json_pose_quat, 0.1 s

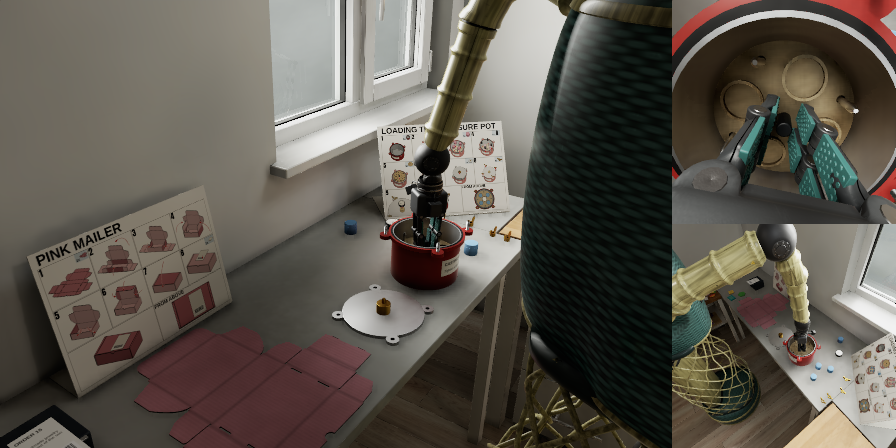R 679 -180 94, 1 0 -100, -31 -95 0, 22. Base. Camera -343 757 810, 76 -49 -44, -54 -84 0
{"arm": {"position": [0.679, -0.180, 0.094], "rotation": [0.000, -0.987, 0.158, -0.004], "gripper": 0.022}, "base": [0.000, 0.000, 0.000]}

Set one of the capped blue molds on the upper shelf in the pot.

{"arm": {"position": [0.678, -0.180, 0.099]}}
